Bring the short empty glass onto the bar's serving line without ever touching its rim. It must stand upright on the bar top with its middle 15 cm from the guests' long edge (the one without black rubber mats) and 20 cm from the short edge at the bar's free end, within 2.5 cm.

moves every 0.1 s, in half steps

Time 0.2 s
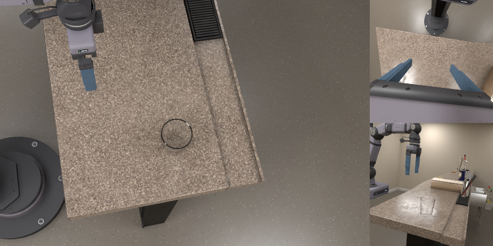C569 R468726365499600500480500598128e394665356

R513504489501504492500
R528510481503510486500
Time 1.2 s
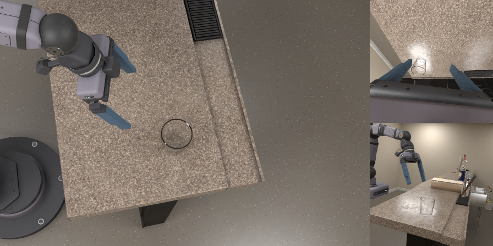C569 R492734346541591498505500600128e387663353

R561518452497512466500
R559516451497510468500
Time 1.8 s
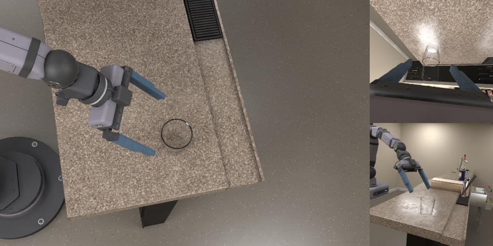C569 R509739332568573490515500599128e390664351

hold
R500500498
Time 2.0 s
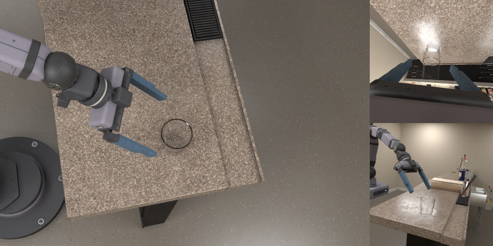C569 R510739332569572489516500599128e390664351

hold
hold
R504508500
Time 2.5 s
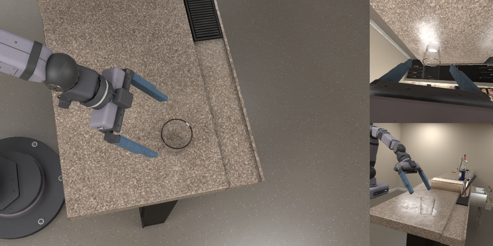C569 R510741332569572489516500599128e391664351

R524556498
R530568497
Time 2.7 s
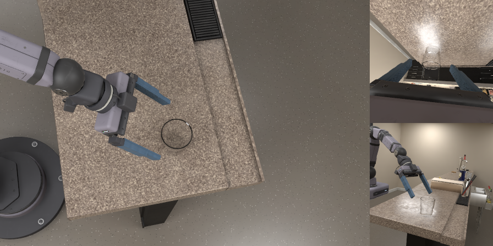C569 R513747331569572489516500599128e396665350

R535572495
R533564495
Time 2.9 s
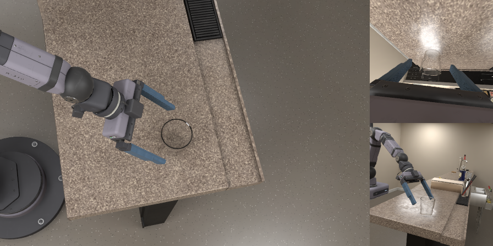C569 R517755331568572489516500599128e402668349

R526550496
R520534498
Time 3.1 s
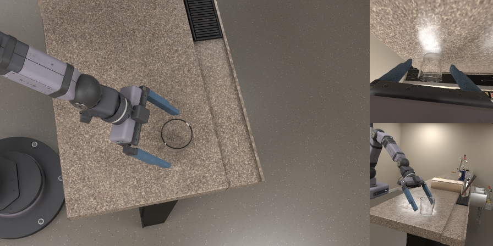C569 R520761330568572489516500599128e407670348

R514524497
R510514499
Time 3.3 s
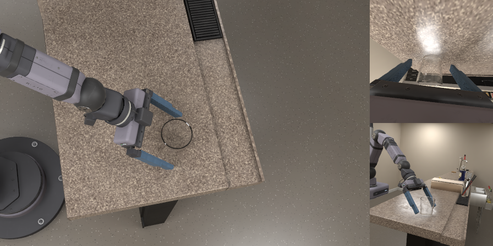C569 R522763330569572489516500599128e410671348

hold
hold
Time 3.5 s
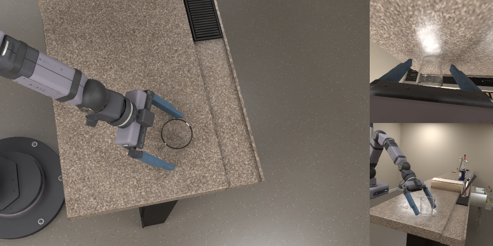C569 R522764330569572489516500599128e410672348

R498500500500500500460
R500500500500500500460
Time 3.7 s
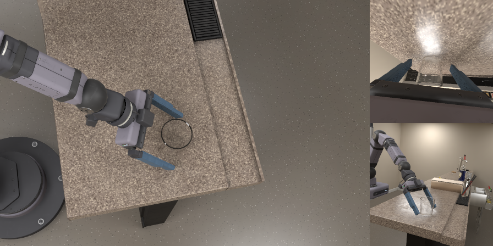C569 R522764330569572489516500599123e410672348

R500500500500500500460
R500500500500500500460
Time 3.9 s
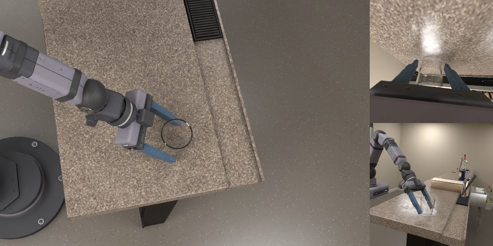C569 R522764330569572489516500599084e410672348

R500500500500500500460
R500500500500500500490
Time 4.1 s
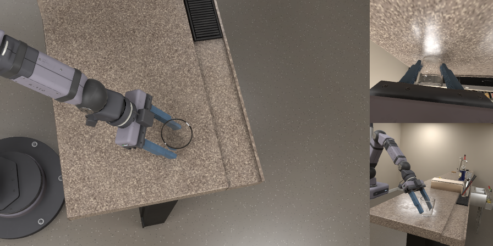C569 R522764330569572489516500599068e410672348

R500500500500500500490
R498492500500500500490
R496480500
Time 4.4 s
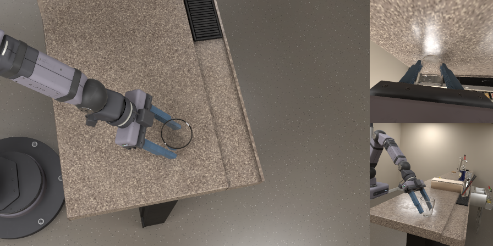C569 R522764330568572489516500599068e410672348

R490470501
R484470502
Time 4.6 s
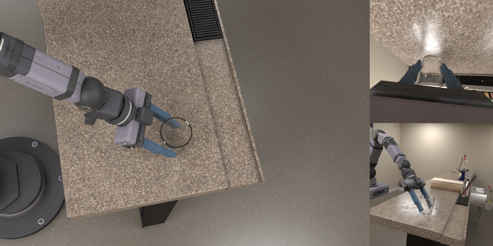C569 R521761330568572489516500599068e408671348

R486478503
hold
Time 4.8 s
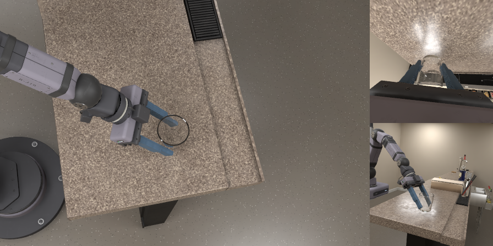C569 R519758331569572489516500599068e406669348

hold
R500500500
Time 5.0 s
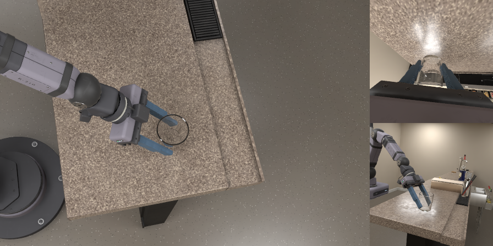C569 R519758331568572489516500599068e406669348

hold
R490498503
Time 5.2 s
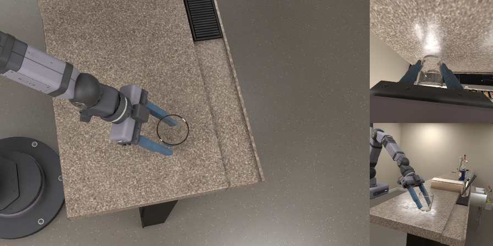C569 R519758331568572489516500599068e405669348

R475498506
R453498510
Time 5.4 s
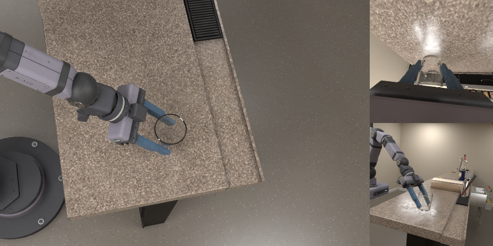C569 R517759331569572489516500599068e404668349

R430498513
R414498516500498500500
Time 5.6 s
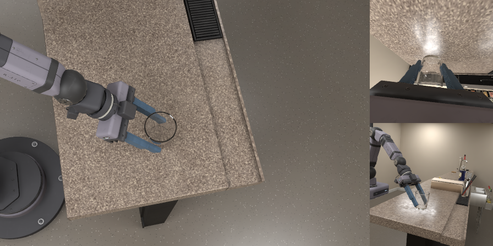C569 R510758333569572489516500599068e398666350

R406500519
R404502519
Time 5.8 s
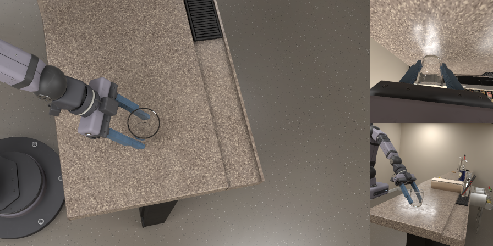C569 R500758335569572490515500599068e389664351

R408502519
R422506517500498502500
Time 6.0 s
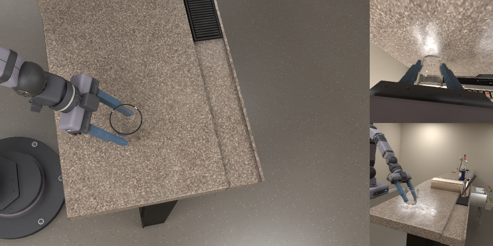C569 R489759337569572490515500599068e380662353

R443514513
R465520507
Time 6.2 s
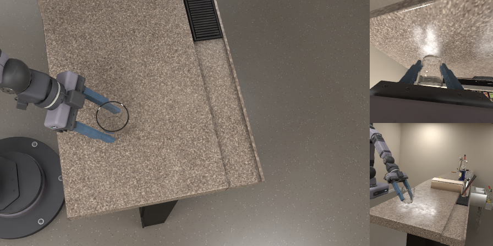C569 R483760338569572490514500599068e375662354

R484522502500500500500
R496518502
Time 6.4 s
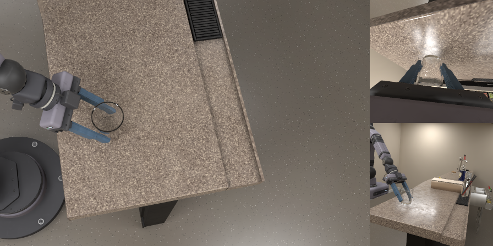C569 R481762338569572490514500599068e374662354

R498514502
R500506500
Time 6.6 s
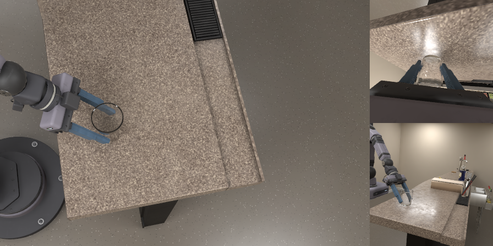C569 R481764339569572490514500599068e376662353

hold
R500500500
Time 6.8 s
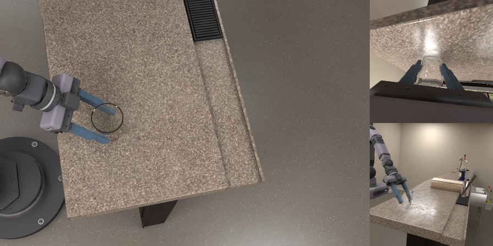C569 R481764339569572490514500599068e376662353

hold
R500500500500500500540
R500500500500500500540
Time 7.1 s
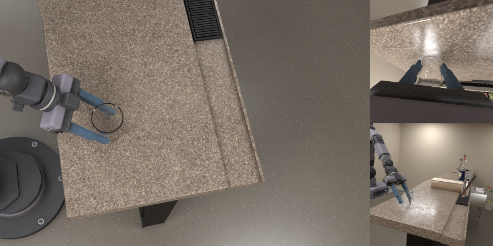C569 R481764339569572490514500599076e376662353

R500500500500500500540
R500502500500500500521
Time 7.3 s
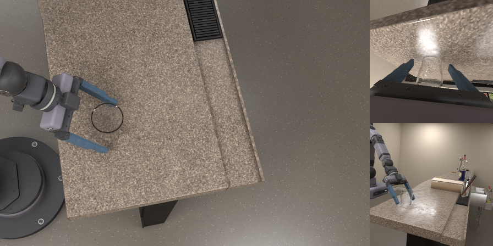C569 R481764339569572490514500599116e376662353

hold
hold
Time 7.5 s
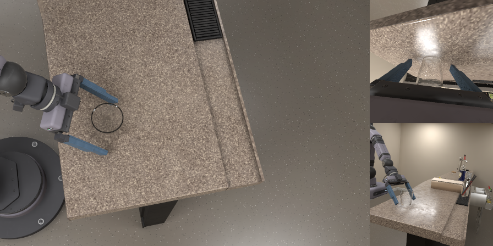C569 R481765339569572490514500599128e376662353

hold
R496492500500500504500
R488482501501500508500
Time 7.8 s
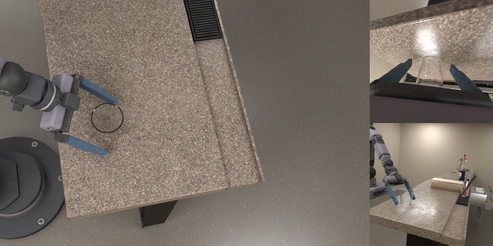C569 R480764339568573490514500599128e375662353

R478468502503500514500
R467452505502500522500
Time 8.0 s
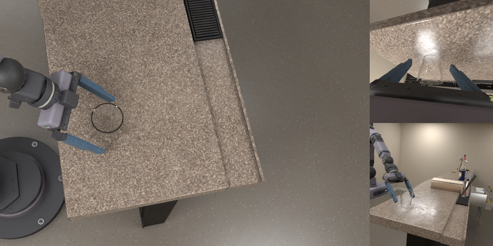C569 R478761339564576491514500599128e371662354

R461436504503500528500
R457426504505500535500
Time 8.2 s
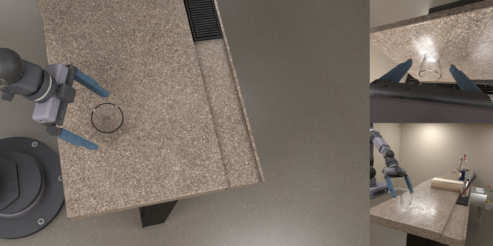C569 R474754339557582492514500599128e366662355

R457424504505500535500
R461426504505500533500
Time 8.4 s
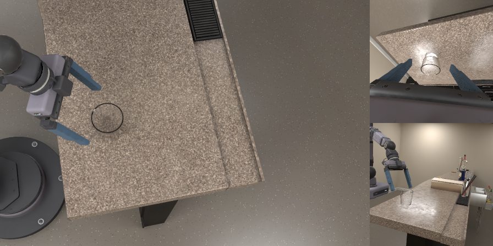C569 R469746340546589494514500599128e364663355

R469438505504500526500
R478456504502500518500
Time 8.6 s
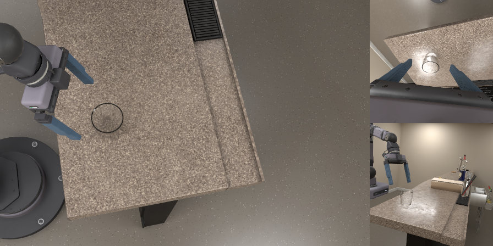C569 R466738341537593495514500599128e365663355

R488476503501500510500
hold
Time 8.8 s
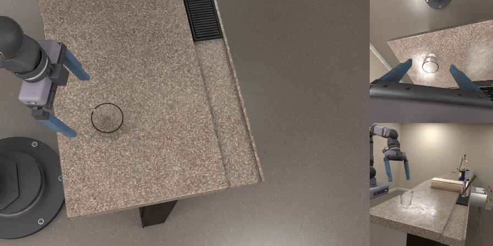C569 R464735341533594495514500599128e366663355

R500500500500500502500
hold
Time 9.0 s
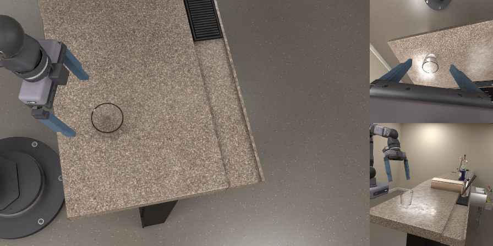C569 R464735341532594495514500599128e366662355

R500500500
hold
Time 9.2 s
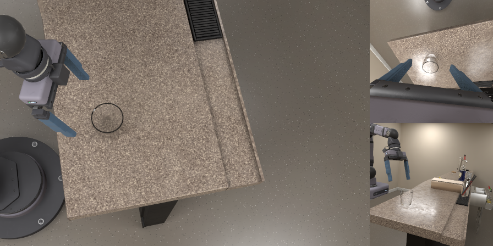C569 R464735341532595495514500599128e366662355

hold
hold
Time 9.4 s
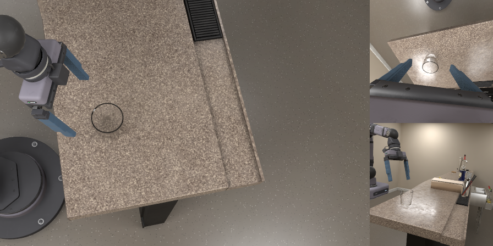C569 R464735341532595495514500599128e366662355

hold
hold
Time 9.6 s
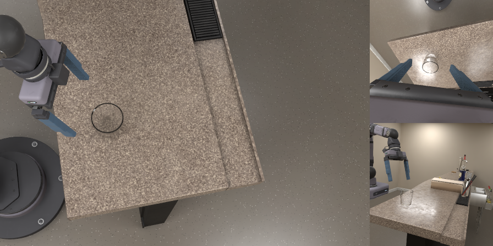C569 R464735341532595495514500599128e366662355

hold
hold
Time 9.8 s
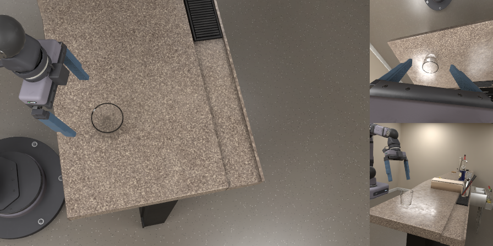C569 R464735341532595495514500599128e366662355

done
